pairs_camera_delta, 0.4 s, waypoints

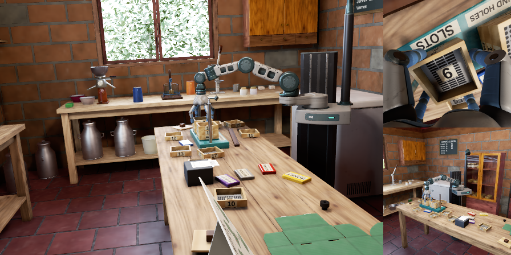R 68 -53 2198, 5 97 22, -89 14 -43, 118, tips 0 -68 157, 68 0 158, 0 69 158, -69 0 158. Base. Camera 567, -5 -97 -22

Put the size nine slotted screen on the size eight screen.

position x=-1 y=-10 z=-3 rotation rx=+0.1 ry=+0.0 rz=+0.0 grip=+29 thumb thumb_x=+0 thumb_y=-15 thumb_z=+0 index index_x=+14 index_y=+0 index_z=+0 middle middle_x=+0 middle_y=+14 middle_z=+0 ring ring_x=-14 ring_y=+0 ring_z=+0 | base forward=+0 left=+0 turn_left=+0.0
